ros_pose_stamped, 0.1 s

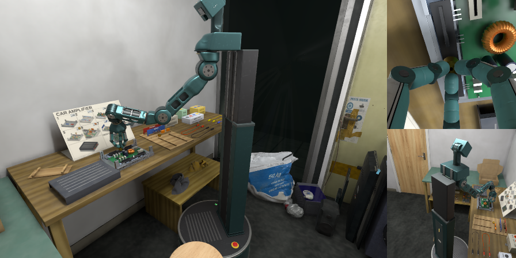R 582 -102 901, 1 1 -100, 5 100 1, 7, tips 0 -12 152, 12 7 152, -9 5 150. Base. Camera 389 1072 1422, -20 -91 -35, -98 22 0
pose: {position: {x: 0.5817, y: -0.1024, z: 0.9008}, orientation: {x: 0.025, y: 1.000, z: 0.005, w: 0.005}}
gripper: {position: 0.0071}
thumb: {thumb_x: 0.0000, thumb_y: -0.0120, thumb_z: 0.1517}
index: {index_x: 0.0118, index_y: 0.0068, index_z: 0.1520}
middle: {middle_x: -0.0086, middle_y: 0.0050, middle_z: 0.1504}
base: {forward: 0.0000, left: 0.0000, turn_left: 0.000}

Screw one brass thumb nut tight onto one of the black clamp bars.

pose: {position: {x: 0.5811, y: -0.1028, z: 0.9028}, orientation: {x: 0.154, y: 0.988, z: 0.000, w: 0.001}}
gripper: {position: 0.0000}
thumb: {thumb_x: 0.0000, thumb_y: -0.0065, thumb_z: 0.1487}
index: {index_x: 0.0033, index_y: 0.0018, index_z: 0.1470}
middle: {middle_x: -0.0032, middle_y: 0.0018, middle_z: 0.1473}
base: {forward: -0.0003, left: 0.0000, turn_left: 0.000}
